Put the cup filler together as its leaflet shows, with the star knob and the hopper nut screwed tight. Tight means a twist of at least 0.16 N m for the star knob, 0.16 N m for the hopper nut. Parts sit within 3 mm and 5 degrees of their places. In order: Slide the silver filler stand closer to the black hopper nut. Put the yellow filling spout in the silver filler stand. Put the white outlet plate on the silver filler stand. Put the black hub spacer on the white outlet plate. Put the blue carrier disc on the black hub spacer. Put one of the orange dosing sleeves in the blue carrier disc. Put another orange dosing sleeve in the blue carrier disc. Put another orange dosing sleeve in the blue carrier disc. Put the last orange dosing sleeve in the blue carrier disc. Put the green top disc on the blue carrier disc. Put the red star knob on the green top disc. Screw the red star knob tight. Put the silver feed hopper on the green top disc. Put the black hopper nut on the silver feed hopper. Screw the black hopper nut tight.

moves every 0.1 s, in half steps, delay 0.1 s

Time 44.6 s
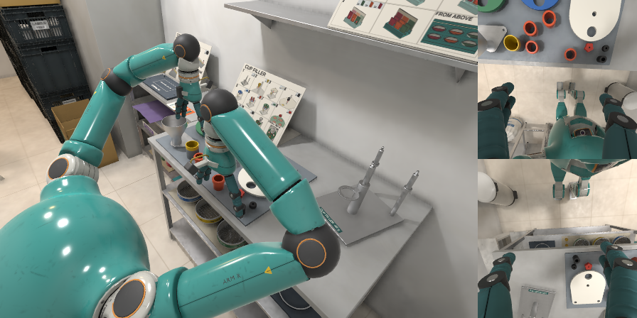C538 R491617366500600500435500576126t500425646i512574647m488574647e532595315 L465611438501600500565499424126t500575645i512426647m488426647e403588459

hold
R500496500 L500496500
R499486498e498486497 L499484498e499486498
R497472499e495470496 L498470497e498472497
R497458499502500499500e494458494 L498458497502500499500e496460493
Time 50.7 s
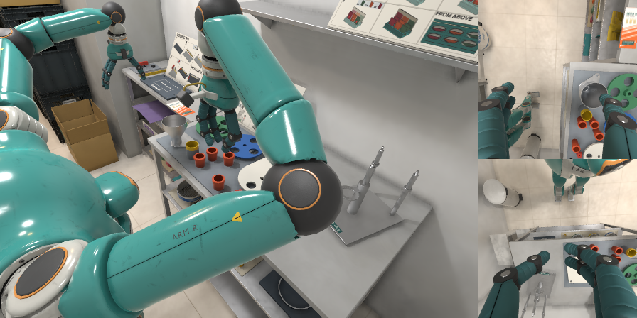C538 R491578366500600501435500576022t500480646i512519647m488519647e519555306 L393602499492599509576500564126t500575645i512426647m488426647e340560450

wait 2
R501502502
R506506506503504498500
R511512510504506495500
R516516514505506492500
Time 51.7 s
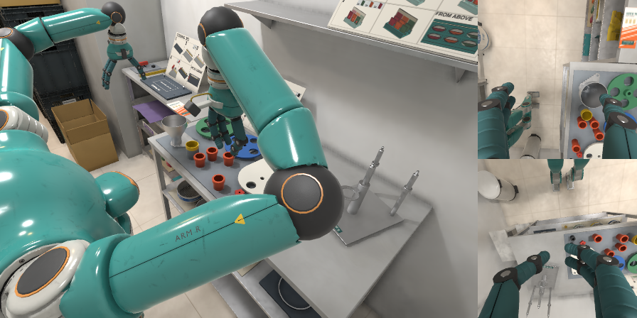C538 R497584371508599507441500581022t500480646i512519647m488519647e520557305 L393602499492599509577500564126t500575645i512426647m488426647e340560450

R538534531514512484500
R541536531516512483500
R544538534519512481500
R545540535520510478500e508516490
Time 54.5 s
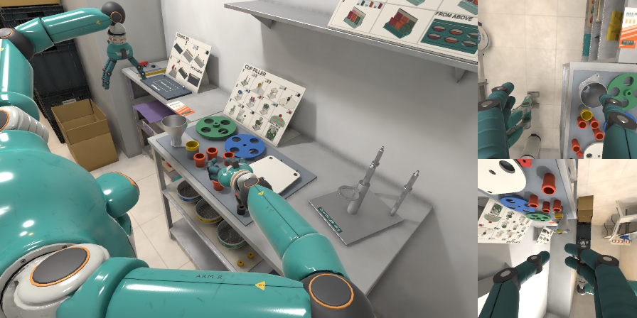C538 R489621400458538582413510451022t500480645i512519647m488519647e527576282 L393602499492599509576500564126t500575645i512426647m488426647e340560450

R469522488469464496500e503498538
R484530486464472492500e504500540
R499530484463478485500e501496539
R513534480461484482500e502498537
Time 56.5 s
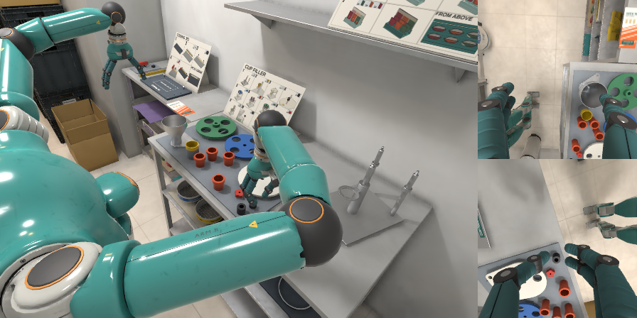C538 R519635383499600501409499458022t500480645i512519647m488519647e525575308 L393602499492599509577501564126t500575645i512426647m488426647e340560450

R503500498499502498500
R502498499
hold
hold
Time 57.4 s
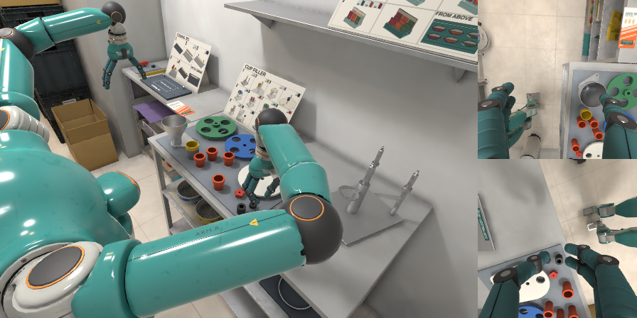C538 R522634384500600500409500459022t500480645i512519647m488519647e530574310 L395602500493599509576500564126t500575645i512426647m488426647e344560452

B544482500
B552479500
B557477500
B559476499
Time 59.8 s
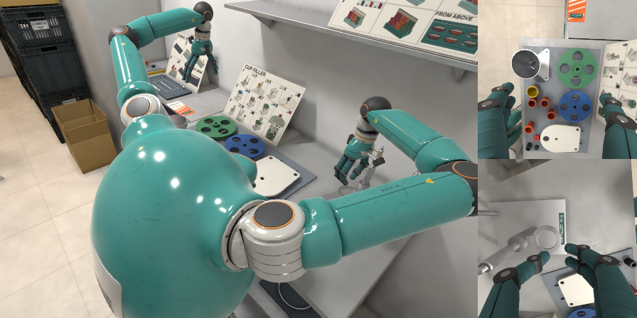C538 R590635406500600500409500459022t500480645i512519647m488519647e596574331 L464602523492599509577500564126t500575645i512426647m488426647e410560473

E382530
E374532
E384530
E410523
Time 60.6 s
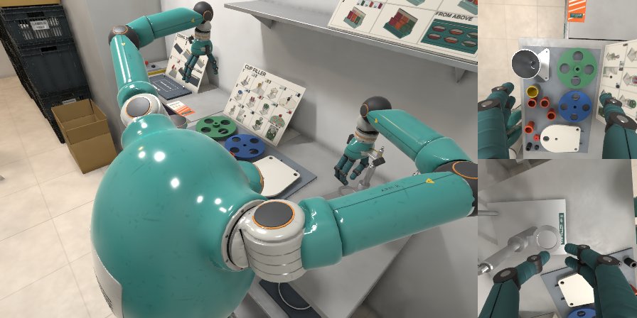C538 R590635406500600500409500459022t500480645i512519647m488519647e596574331 L464602523492599509577500564126t500575645i512426647m488426647e410560473

hold
hold
hold
R498520498
R495540493
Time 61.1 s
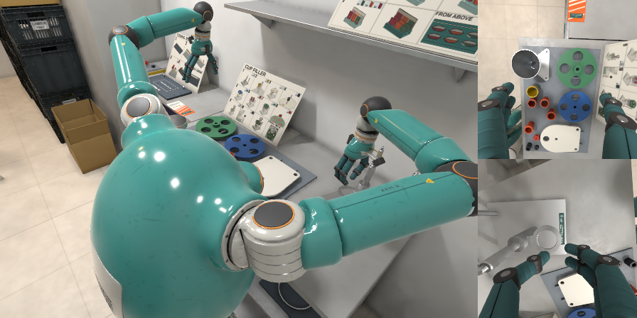C538 R590635406500600500409500459022t500480645i512519647m488519647e596574331 L464602523492599509577500564126t500575645i512426647m488426647e410560473

R496554491
R497554493
R497548495 L500500500
R498538498
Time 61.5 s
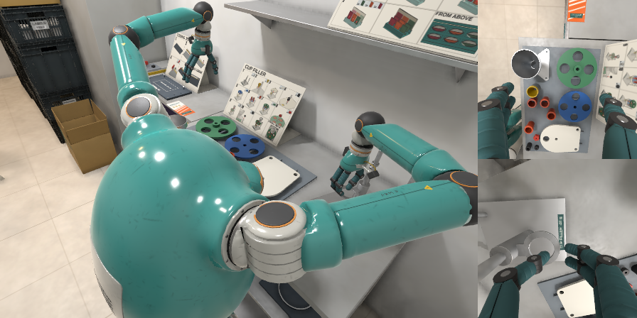C538 R589646404500600500409500459022t500480645i512519647m488519647e597579330 L464602523492599509577500564126t500575645i512426647m488426647e410560473

R500534500
R500534500
R500532500
R500528500
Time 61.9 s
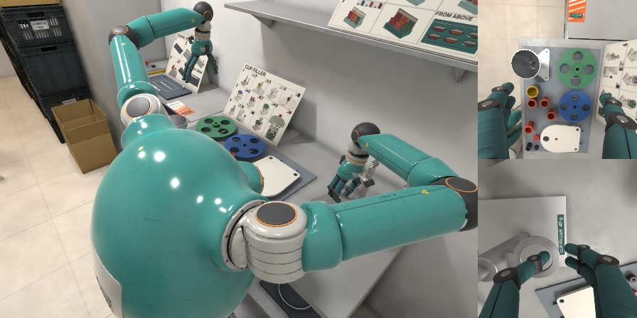C538 R589654404500600500409500459022t500480645i512519647m488519647e597583331 L464602523492599509577500564126t500575645i512426647m488426647e410560473

R500518500
hold
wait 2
Rt500505500i500495500m500495500
hold
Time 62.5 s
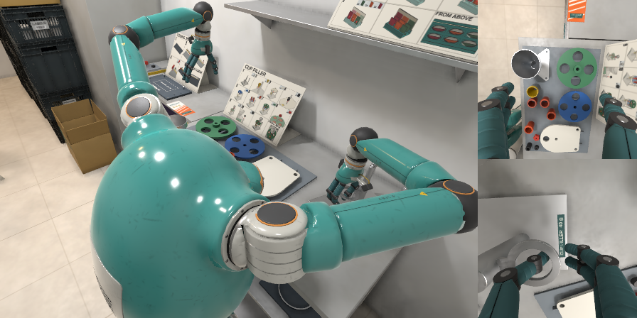C538 R589657404500600500409500459022t500480645i512519647m488519647e597585331 L464602523492599509577500564126t500575645i512426647m488426647e410560473

Rt500505500i500495500m500495500
Rt500505500i500494500m500494500
Rt500505500i500495500m500495500
Rt500505500i500494500m500494500
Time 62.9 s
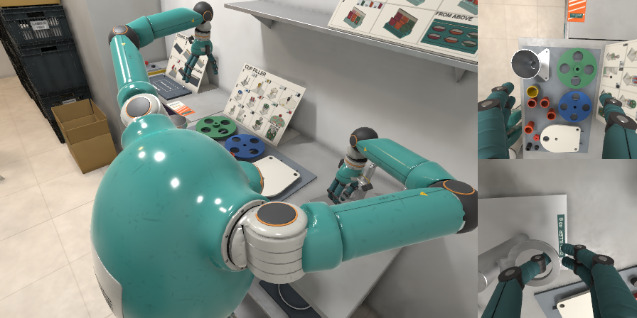C538 R589657404500600500409500459008t500487646i512512647m488512647e597585331 L464602523492599509577500564126t500575645i512426647m488426647e410560473

Rt500505500i500494500m500494500
Rt500505500i500494500m500494500
Rt500505500i500495500m500495500
Rt500508496i500493497m500493497
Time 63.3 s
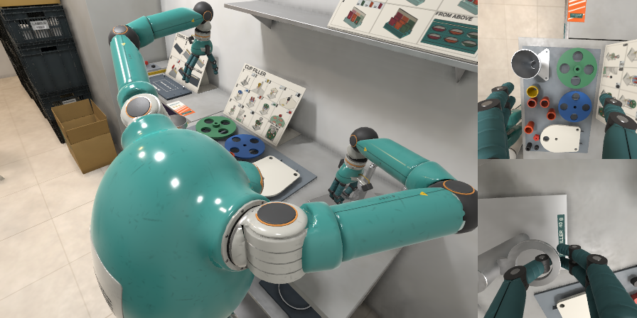C538 R589657404500600500409500459000t500492646i512506647m488506647e597585331 L464602523492599509577500564126t500575645i512426647m488426647e410560473

Rt500519489i500485492m500485492
Rt500526484i500479488m500479488
Rt500529480i500476486m500476486
R498492500
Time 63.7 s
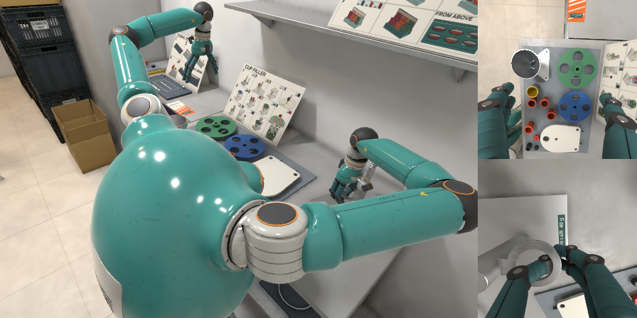C538 R590657405500600500409500459000t500498643i512501645m488501645e597585331 L464602523492599509577500564126t500575645i512426647m488426647e410560473

R496482499
R496472499
R494464499
R482464496
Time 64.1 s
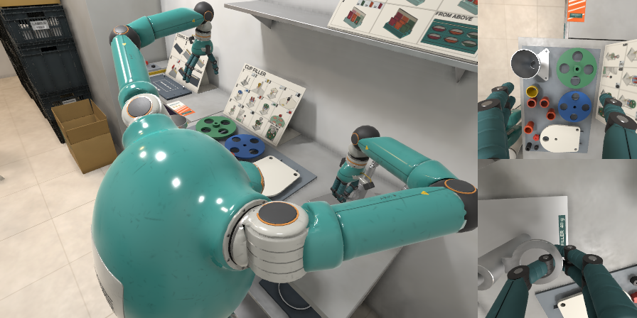C538 R590655404499600499409499459000t500497644i512500645m488500645e597585331 L464602523492599509577500564126t500575645i512426647m488426647e410560473

R467464491t500528480
R452464488t500529479
R496496499500500500500 L493498496
hold
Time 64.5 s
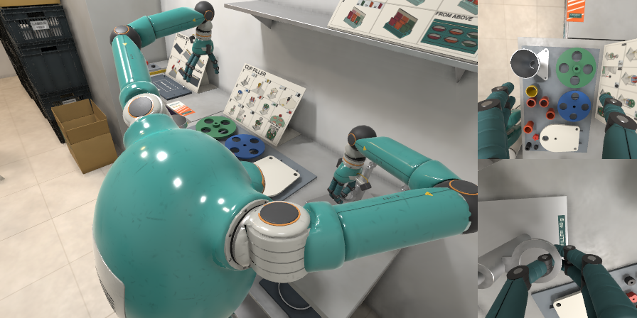C538 R586656402499600499409498459000t500499643i512501645m488501645e597584330 L464601523493599509577500564126t500575645i512426647m488426647e410560473

Ri500477486m500477486 L498504500500500500500
Rt500523483
hold
hold
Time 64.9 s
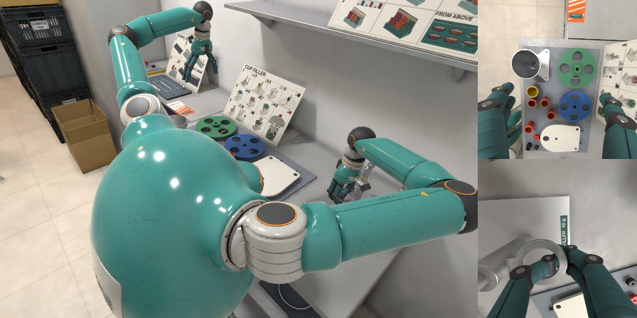C538 R587656403499600499409499459000t500502642i512501645m488501645e597585330 L464602523493599509577500564126t500575645i512426647m488426647e410560473

R507486504502500498500
R503482503
R500480502502500498500
R496478501t500524482
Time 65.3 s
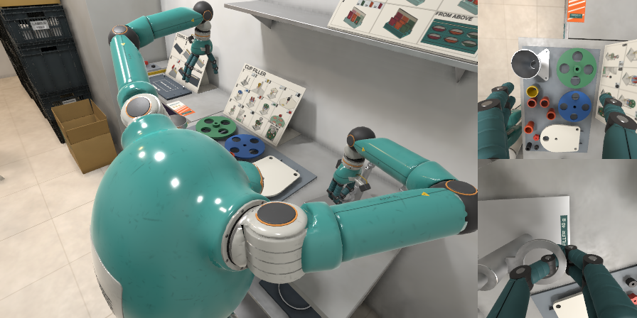C538 R587656402500600499409500459000t500501642i512501645m488501645e597584330 L464602523493599509577500564126t500575645i512426647m488426647e410560473

R492476498
R486474497504500501500 L496500499
R482472496
R478470495
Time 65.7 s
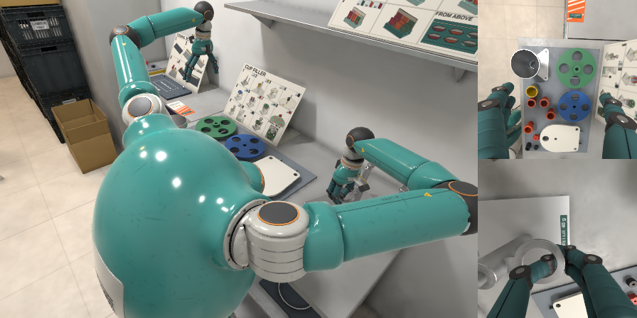C538 R586656402501600500409501459000t500500643i512500645m488500645e598584329 L464602523493599509577500564126t500575645i512426647m488426647e410560473

R474468497
R470468496t500527480m500478486
R496498499500500500500 L493498496
R502498500
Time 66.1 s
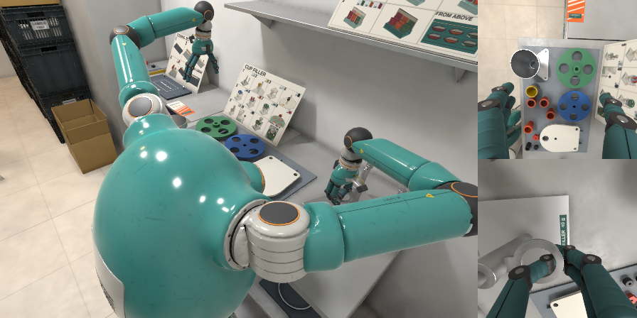C538 R584656401501600500409501459000t500500643i512499645m488500645e598584328 L464601523493599509577500564126t500575645i512426647m488426647e410560473

L496502499
Rt500525481
hold
hold
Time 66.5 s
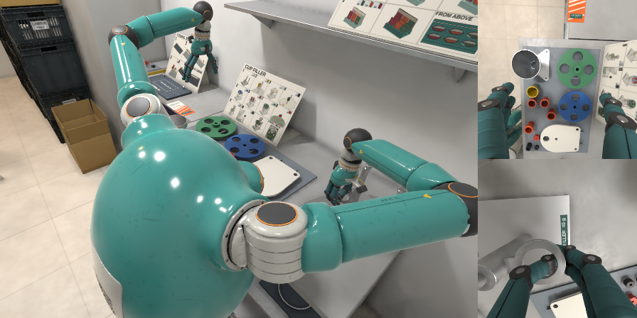C538 R584656401501600500409501459000t500501642i512499645m488500645e598584329 L464602523492599509577500564126t500575645i512426647m488426647e410560473

R500488500
R497484497
R495480497500498500500
R493476496
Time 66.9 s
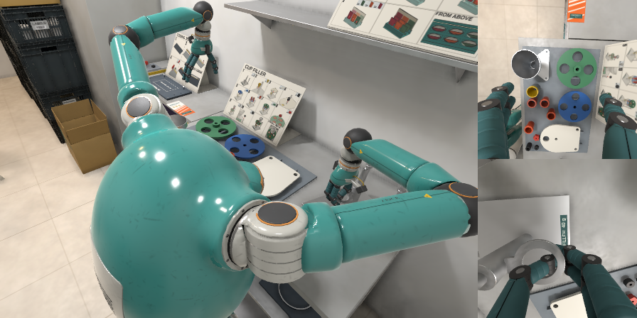C538 R584656401501600500409501459000t500500643i512499645m488499645e598584328 L464602523493599509577500564126t500575645i512426647m488426647e410560473

R489472496
R487468495t500526481
R488468497502498502500
R488470499
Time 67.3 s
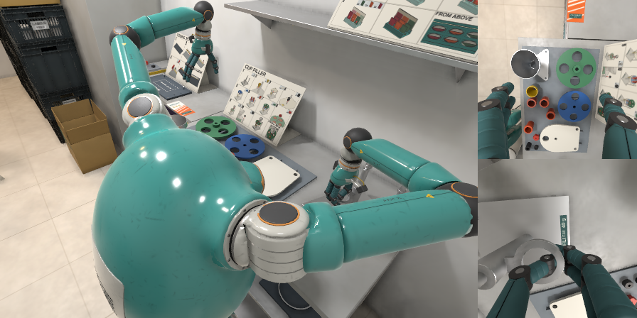C538 R584655400501600500409501458000t500499643i512499645m488499645e598584328 L464601523493599509577500564126t500575645i512426647m488426647e410560473

hold
Ri500478486
R496498499500500500500 L497498497
hold
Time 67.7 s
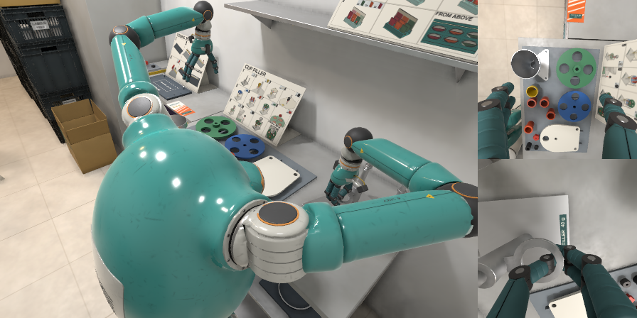C538 R584656400500600499409500458000t500500643i512499645m488499645e598584328 L464601523493599509577500564126t500575645i512426647m488426647e410560473

L496500499
hold
R496488499 L498500500
hold
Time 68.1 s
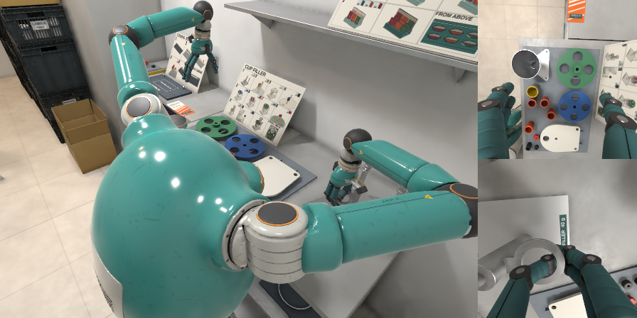C538 R584656400501600500409500458000t500500643i512499645m488499645e598584328 L464601523492599509577500564126t500575645i512426647m488426647e410560473

R496490499
R498492500
R498494500
R498496500
R494494499
R490492498500498500500
R487490495500496500500
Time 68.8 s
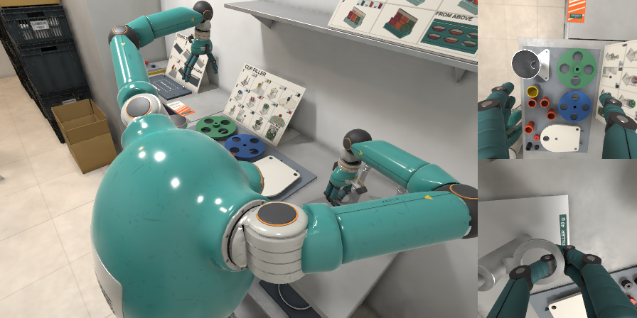C538 R584656400501600500409501458000t500500643i512498645m488498645e598585328 L464601523492599509577500564126t500575645i512426647m488426647e410560473

R483488494500496502500
R479486493
R475486493
R469488491 L495498497
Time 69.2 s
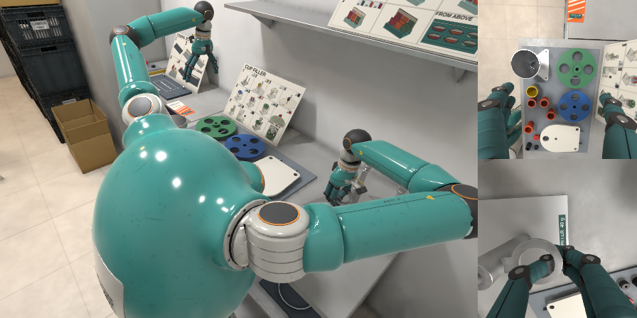C538 R583656400500600500410500457000t500498644i512497644m488497644e598584328 L464601523492599509577500564126t500575645i512426647m488426647e410560473

R466488489t500529479
R464488488
R496496499500500500500
hold
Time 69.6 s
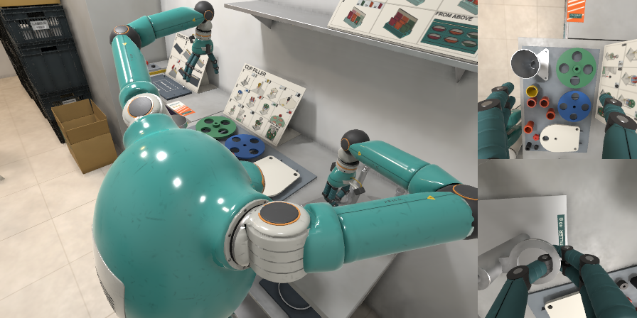C538 R582656399500600500410500457000t500497644i512496644m488496644e598584327 L464601523492599509577500564126t500575645i512426647m488426647e410560473

Rt500528480
hold
hold
R495490497
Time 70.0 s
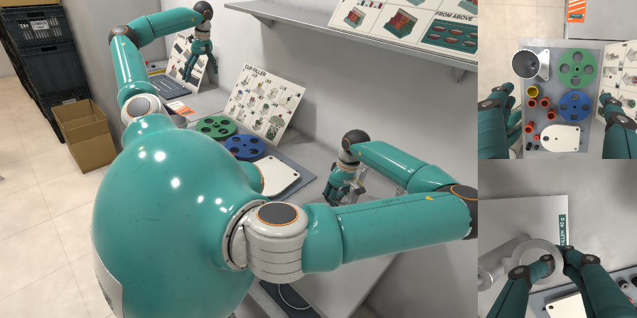C538 R582656399500600500410500457000t500499643i512497644m488497644e598585327 L464602523492599509577500564126t500575645i512426647m488426647e410560473

R497486497
R497482497
R495480497
R495480493502498498500
R496480491502496498500
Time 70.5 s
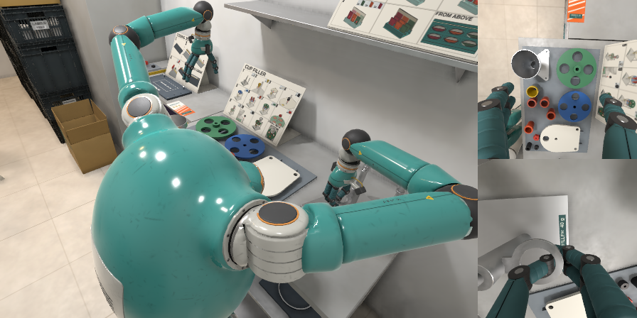C538 R582656399500600499410500457000t500499643i512497644m488497644e598585327 L464601523493599509577500564126t500575645i512426647m488426647e410560473

R496480489500496500500
R496480489500496500500
R496480489500496500500
R497480487500496500500
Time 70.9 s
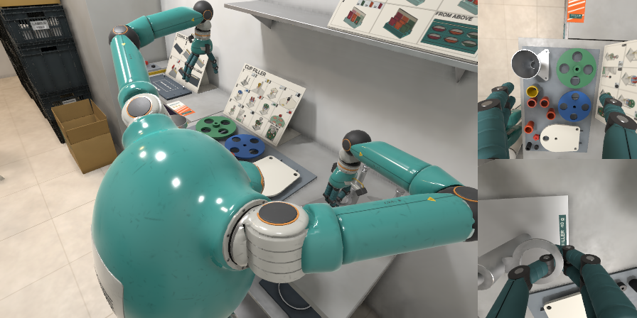C538 R582656398500600500411500455000t500499643i512498645m488498645e598584326 L464601523493599509577500564126t500575645i512426647m488426647e410560473

R497480485502496500500
R497480485502494500500
R497464483500494500500
R498464481500494500500
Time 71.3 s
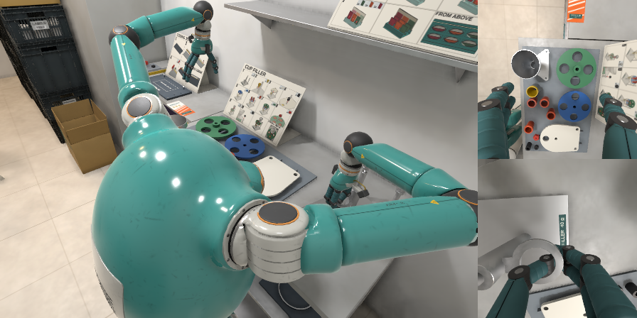C538 R582656396500600500412500452000t500499643i512498645m488498645e598584324 L464601523493599509577500564126t500575645i512426647m488426647e410560473

R496470481502492498500
R495476476500490500500
R495474474500488500500
R495474474502488500500
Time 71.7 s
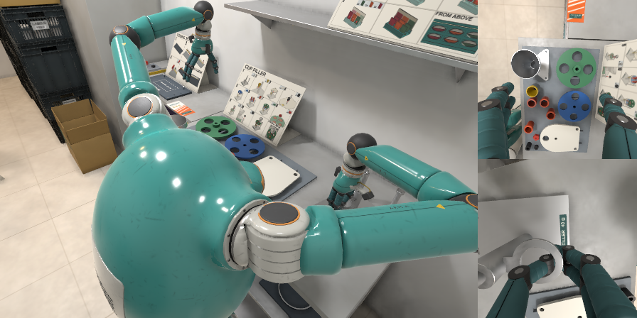C538 R584654391500600500416500446000t500498644i512498645m488498645e599583319 L464601523493599509577500564126t500575645i512426647m488426647e410560473

R496476472502490500500
R498476473500490500500
R498474473500488500500
R498474473500488500500
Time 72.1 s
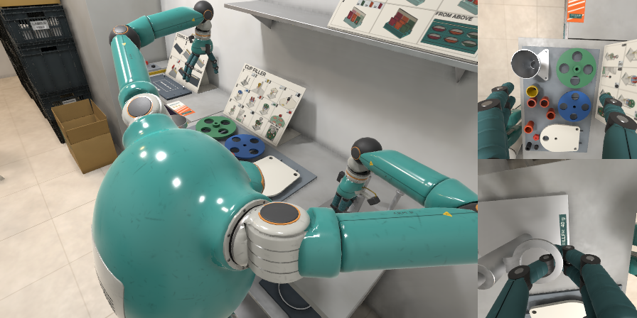C538 R585655386500600500420500440000t500498644i512498645m488498645e599583313 L464601523493599509577500564126t500575645i512426647m488426647e410560473

R500474473500488498500
R500476473500488498500
R500476473502490500500
R502474474502490500500
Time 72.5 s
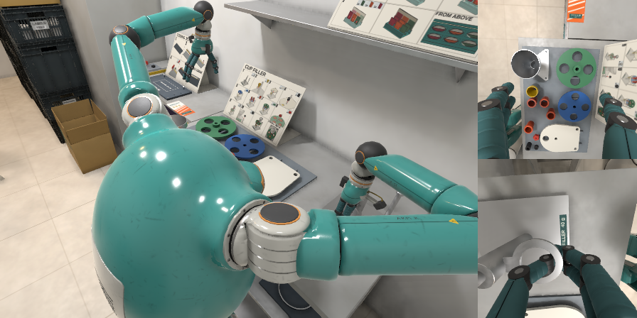C538 R586655381500600500425500433000t500498644i512498645m488498645e598582308 L464601523493599509577500564126t500575645i512426647m488426647e410560473

R501474476500490500500
R501474478500490500500
R498476481500492498500
R497474485
